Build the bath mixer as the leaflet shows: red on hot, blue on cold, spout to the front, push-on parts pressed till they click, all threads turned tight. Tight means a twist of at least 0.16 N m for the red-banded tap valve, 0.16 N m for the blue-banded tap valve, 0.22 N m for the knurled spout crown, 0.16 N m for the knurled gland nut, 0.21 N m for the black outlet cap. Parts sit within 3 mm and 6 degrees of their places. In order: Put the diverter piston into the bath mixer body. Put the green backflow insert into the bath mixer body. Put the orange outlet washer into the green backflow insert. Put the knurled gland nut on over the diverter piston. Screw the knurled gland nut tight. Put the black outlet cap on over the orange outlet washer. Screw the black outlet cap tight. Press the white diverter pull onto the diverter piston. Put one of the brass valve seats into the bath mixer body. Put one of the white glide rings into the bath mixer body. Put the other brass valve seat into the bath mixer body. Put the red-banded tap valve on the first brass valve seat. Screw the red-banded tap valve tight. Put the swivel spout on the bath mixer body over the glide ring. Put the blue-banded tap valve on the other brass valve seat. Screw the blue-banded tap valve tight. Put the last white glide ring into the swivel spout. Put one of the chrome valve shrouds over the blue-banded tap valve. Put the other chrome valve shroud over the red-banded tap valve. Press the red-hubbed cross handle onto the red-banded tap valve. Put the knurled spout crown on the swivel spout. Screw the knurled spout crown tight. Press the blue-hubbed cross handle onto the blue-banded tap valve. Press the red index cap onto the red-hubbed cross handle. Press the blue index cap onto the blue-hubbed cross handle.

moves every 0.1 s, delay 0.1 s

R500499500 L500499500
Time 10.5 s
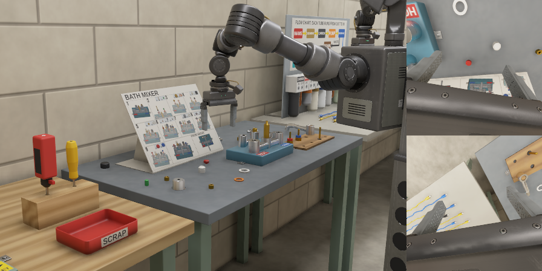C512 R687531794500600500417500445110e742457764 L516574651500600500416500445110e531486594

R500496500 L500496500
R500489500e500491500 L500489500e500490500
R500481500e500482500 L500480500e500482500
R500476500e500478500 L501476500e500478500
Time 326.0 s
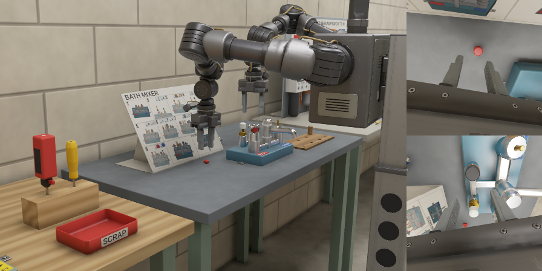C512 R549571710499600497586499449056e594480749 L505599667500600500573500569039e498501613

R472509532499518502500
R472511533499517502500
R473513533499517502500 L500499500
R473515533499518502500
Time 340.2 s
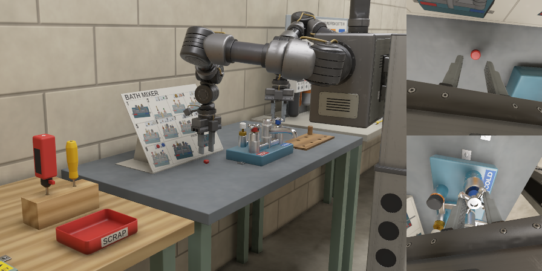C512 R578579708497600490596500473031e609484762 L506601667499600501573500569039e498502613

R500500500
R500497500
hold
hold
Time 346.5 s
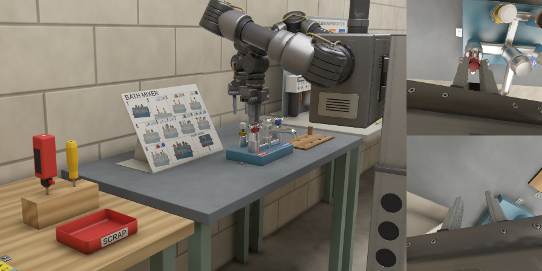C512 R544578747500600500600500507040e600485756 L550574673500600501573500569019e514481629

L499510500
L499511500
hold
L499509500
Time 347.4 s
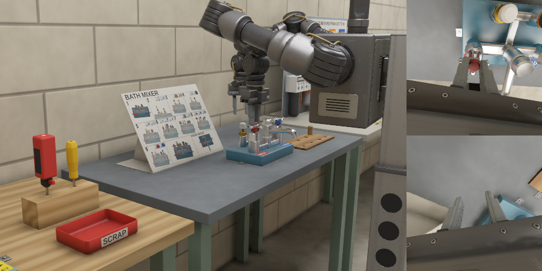C512 R544579747500600500600500507040e600485756 L550575673500600501573500569019e514481629

hold
hold
L500499500
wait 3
L500499500500500500515
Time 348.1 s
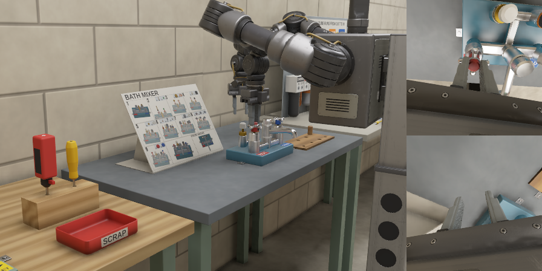C512 R544579747500600500600500507040e600485756 L550575673500600501573500569019e514481630

hold
hold
hold
hold
hold
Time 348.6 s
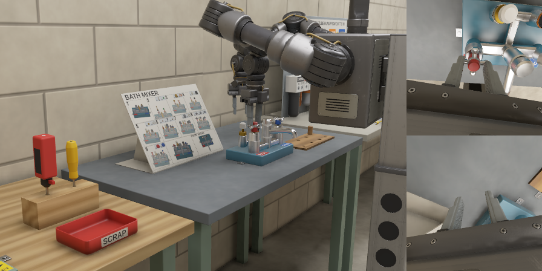C512 R544579747500600500600500507040e600485756 L550575673500600501573500569034e514481630

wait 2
L500495499
L498485497
L493479490
L485483476
L477490464
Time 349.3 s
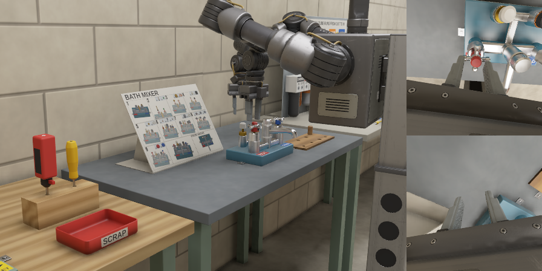C512 R544579747500600500600500507040e600485756 L548570671500600501573500569034e513478626

L473497458
L473503457
L474507458e482504457
L478510465
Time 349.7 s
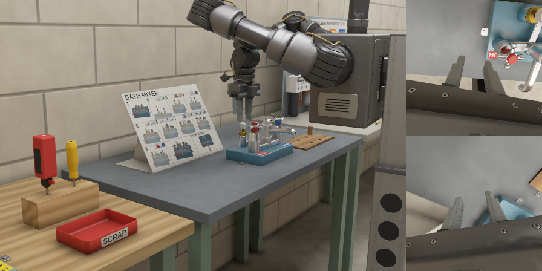C512 R544579747500600500600500507040e600485756 L536569652500600501572499569034e501477604

L485513475
L491512485
L496506494
hold
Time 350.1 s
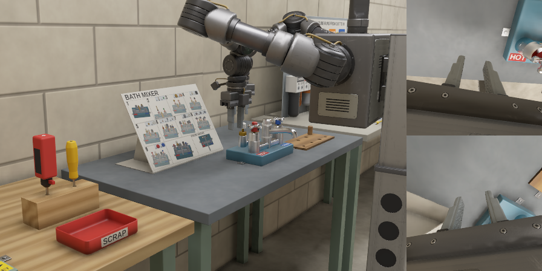C512 R544579747500600500600500507040e600485756 L530574643500600501573499569034e498481596

hold
hold
B503500500
B513500500
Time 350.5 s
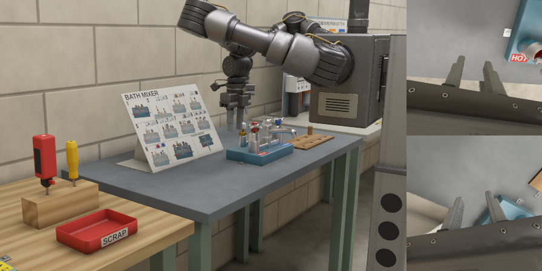C512 R544579747500600500600500507040e600485756 L530574643500600501573500569034e498481596

B528500500
B542500501
B550500501
B552500501
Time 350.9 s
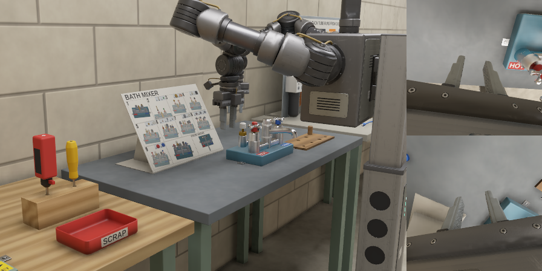C512 R532578754500600500600500507040e586485766 L519574650499600501572500569034e483481606

B548500501
B538500501
B524500500
hold
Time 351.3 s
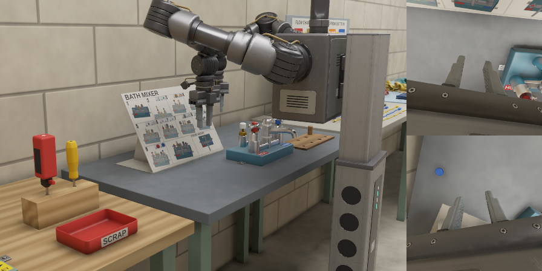C512 R516579765500600500600500507040e573485774 L502575660500600500572500569034e471481613

hold
hold
hold
hold
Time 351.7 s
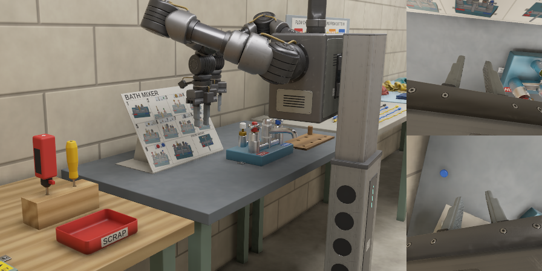C512 R515578765500600500600500507040e571485775 L502574661500600501572500569034e469481615

R492509503
R486518505
R477524507
R467528510
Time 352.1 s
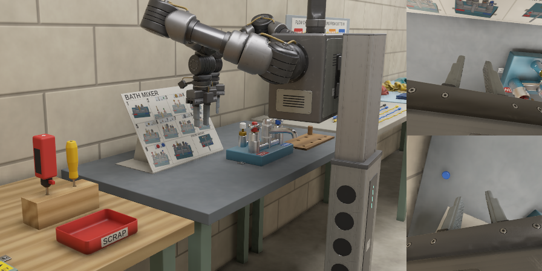C512 R512583767500600500600500507040e568488774 L501574661500600501572500569034e469481615

R462530513
R462529513500501500500e467537472
R475526509e476533478
R489522504e487523489
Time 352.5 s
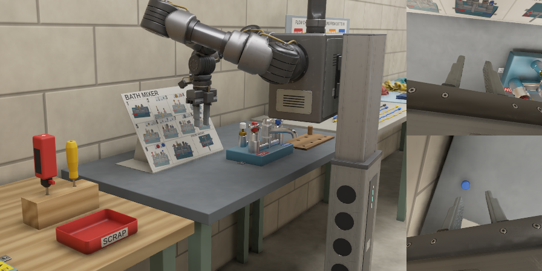C512 R497595772501600499600499507040e554502764 L501574661500600501572500569034e469481615

R497511502501500501500e496511496
R500503500
R500499500
hold
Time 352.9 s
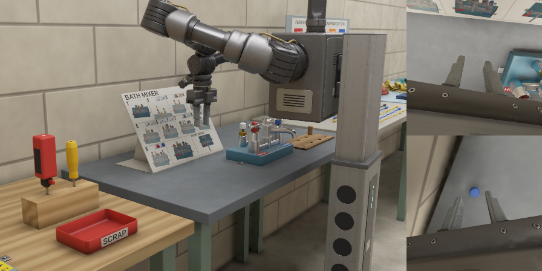C512 R494601773500600500600500507040e551508760 L501574661500600501572500569034e469481615

R500500500
R500508499
R500517498e499518497
R500518498e498519498
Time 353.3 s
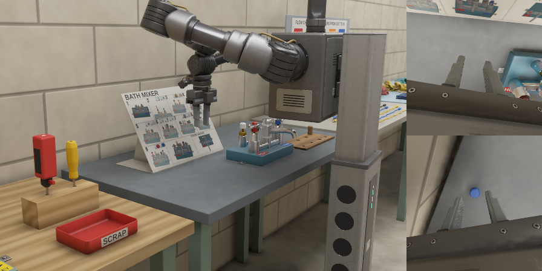C512 R494603773500600500600500506040e551509760 L501574661500600501572500569034e469481615

R500512499
R499506500
R500504499
R500501500
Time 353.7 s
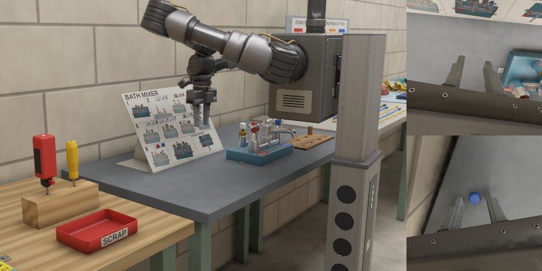C512 R494609772500600500600500506040e550515759 L501574661500600501572500569034e469481615

R500500500
hold
R500499500500500500473
hold
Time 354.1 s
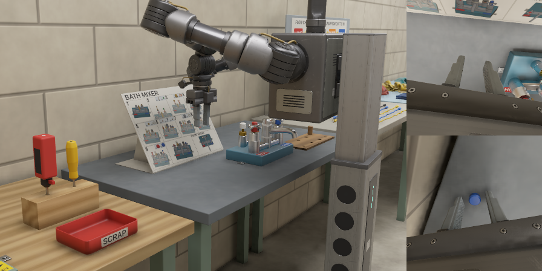C512 R494610772500600500600500506040e550516759 L501574661500600501572500569034e469481615

hold
hold
hold
hold
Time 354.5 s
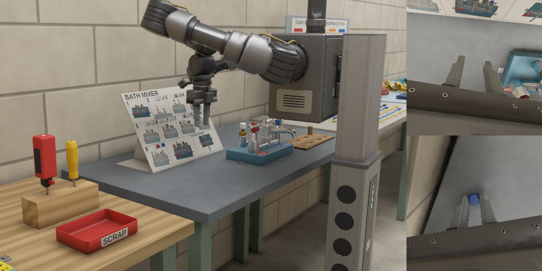C512 R494610772500600500600500506019e550516759 L501574661500600501572500569034e469481615

R501499500500500500492
hold
R500499500
hold
hold
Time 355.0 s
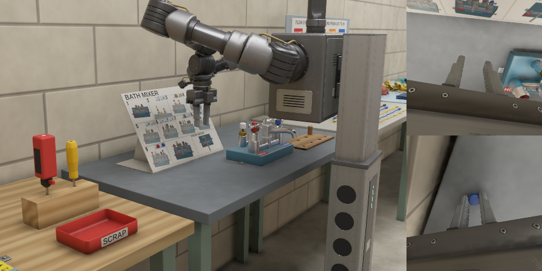C512 R494610772500600500600500506019e550516759 L501574661500600501572500569034e469481615

R502488499
R506477498
R516468496
R527463492
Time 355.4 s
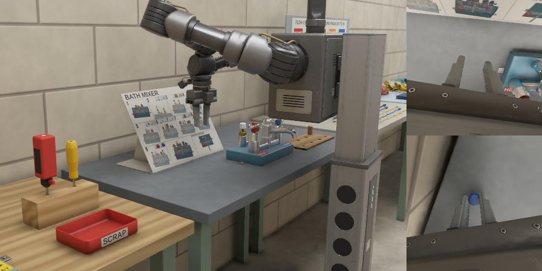C512 R495606772500600500600500506019e552512761 L501574661500600501572500569034e469481615

R535463490
R538469489500499500500
R532480490
R524490492
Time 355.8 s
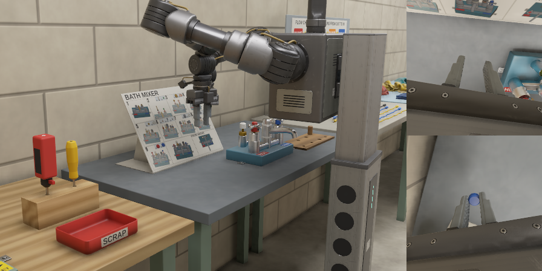C512 R508591768499600501600501507019e565500774 L501574661500600501572500569034e469481615

R513496495499500499500
hold
hold
hold
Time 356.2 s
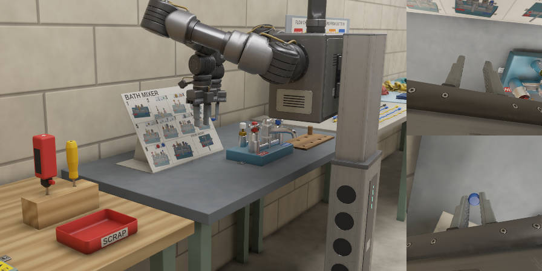C512 R515589765500600500600500507019e570498778 L501574661500600501572500569034e469481615

B499500500
B492500500
B480500500
B466500500
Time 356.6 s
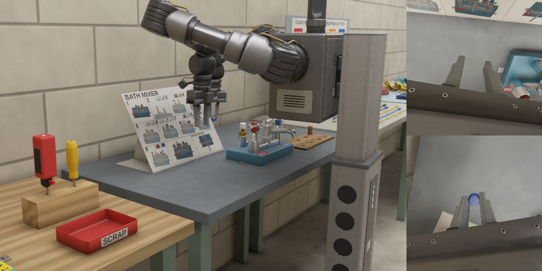C512 R515589765500600500600500507019e571498777 L502575661500600501572500569034e470481614

B454500500
B446500499
B441500499
B441500499
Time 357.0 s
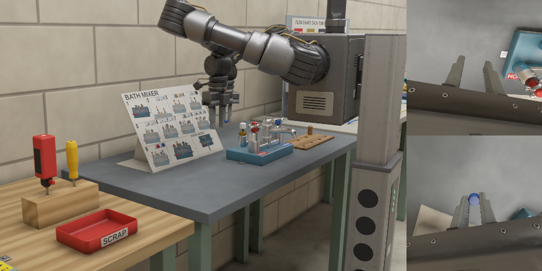C512 R534589753500600500600500507019e593498763 L521574649500600501572500569034e492481600

B445500500
B452500500
B461500500
B474500499
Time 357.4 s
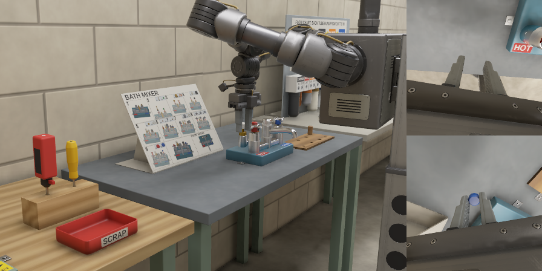C512 R554588740500600500600500507019e611498752 L541574636499600501572500569034e510481589

B488500500
hold
R497502502
hold
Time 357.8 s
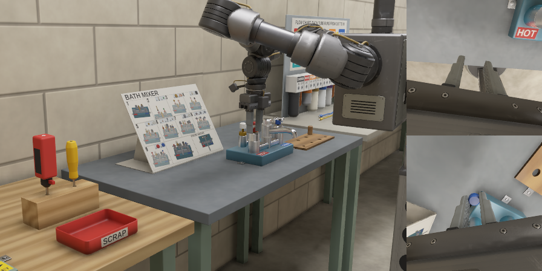C512 R558588738500600500600500507019e614498750 L545574633499600501573500569034e512481587

hold
hold
hold
hold
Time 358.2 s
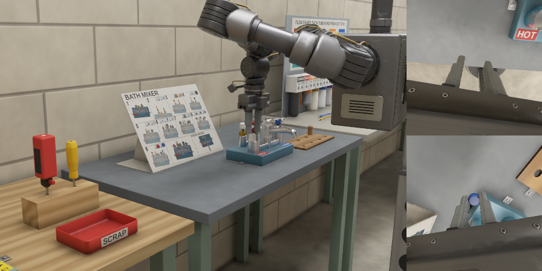C512 R558589738500600500600500507019e614498750 L544574634500600501572500569034e512481587

R503492495
R508482488e505483500
R515474479e508474499
R520470472e511473500
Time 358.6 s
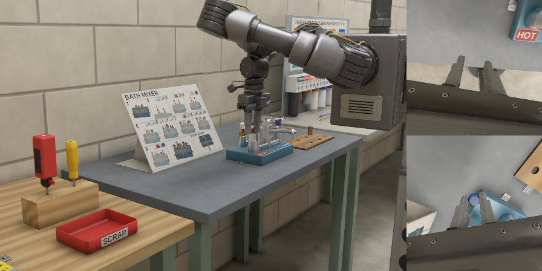C512 R559586735500600500600500507019e615494750 L544574634500600501572500569034e512481587

R522470469e510473498
R523472467e509470495
R525475465e507475494
R525479464e505482495
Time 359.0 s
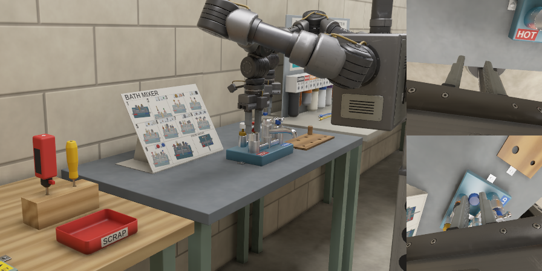C512 R568573722499600500600501507019e619482749 L544574634500600501572500569034e512481587

R521488469
R516498478499501499500
R508506488
R502510496
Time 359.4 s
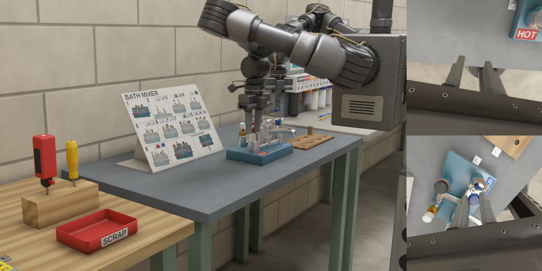C512 R578569708500600500600500506019e619478748 L544574634500600501572500569034e512481587

R500507499500500500500
hold
hold
R501499500
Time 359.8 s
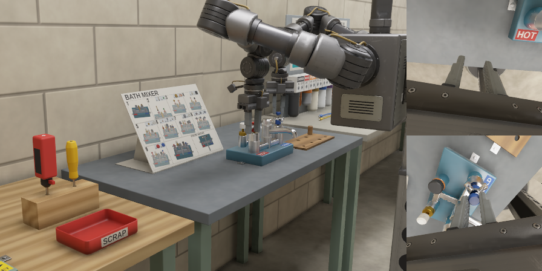C512 R578571708500600500600500506019e619479748 L544574634500600501572500569034e512481587

hold
R501501500
R501502499
R501503499
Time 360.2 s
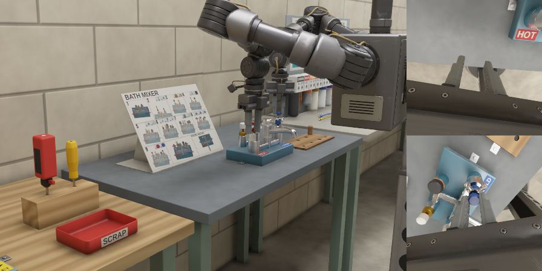C512 R578572708500600500600500506019e619479748 L544574634500600501572500569034e512481587

R500503499
R500503499
R500503500
R500503500
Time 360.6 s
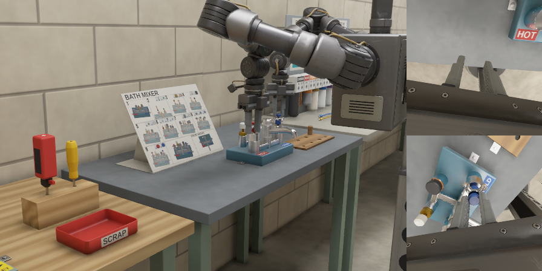C512 R578573708500600500600500506019e618481748 L544574634500600501572500569034e512481587

R500502500
R500502500
R500503500
hold
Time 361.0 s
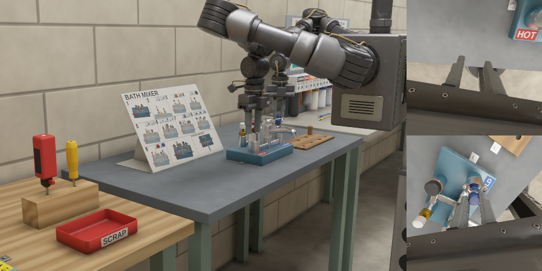C512 R578575708500600500600500506019e618482748 L544574634500600501572500569034e512481587

R500499500
hold
hold
hold
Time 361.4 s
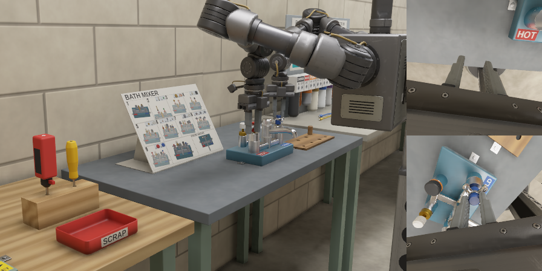C512 R578575708500600500600500506019e618482748 L544574634500600501572500569034e512481587

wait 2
R500500500
R501502500
R501504500
R501506500
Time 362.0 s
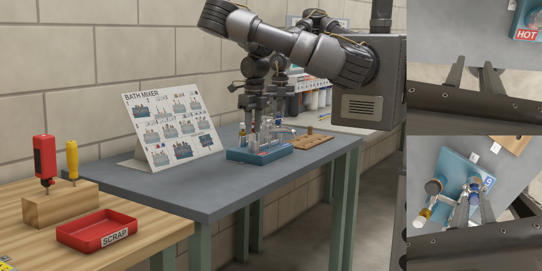C512 R578575708500600500600500506019e618482748 L544574634500600501572500569034e512481587

R500508500
R500509500
R501511500
hold
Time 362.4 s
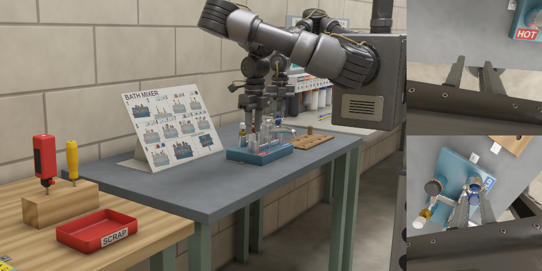C512 R578575708500600500600500506019e617482748 L545574633500600501572500569034e512481587

hold
R500507500
R500504500
R500500500
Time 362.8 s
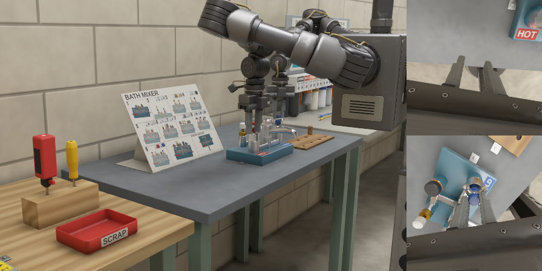C512 R578575708500600500600500506019e617482748 L544574634500600501572500569034e512481587

R501498500
R501497500
hold
hold
R501499500
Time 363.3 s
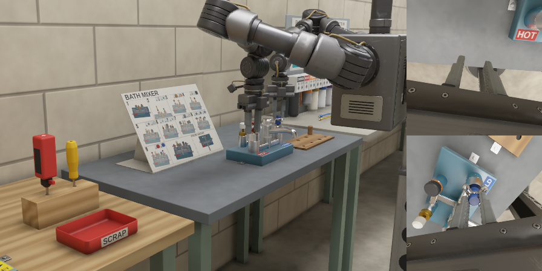C512 R578575708500600500600500506019e618482748 L544574634500600501572500569034e512481587

hold
hold
hold
R501499500500500500515
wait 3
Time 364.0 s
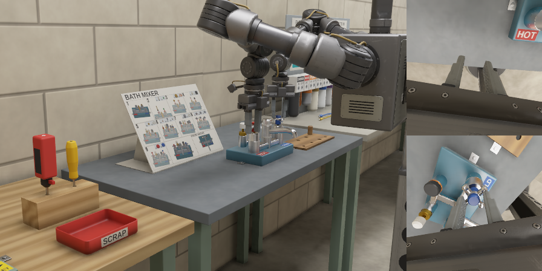C512 R578575708500600500600500506034e618482748 L544574634500600501572500569034e512481587

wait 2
R500495499
R500487500
R502477503500500500536
R508470509
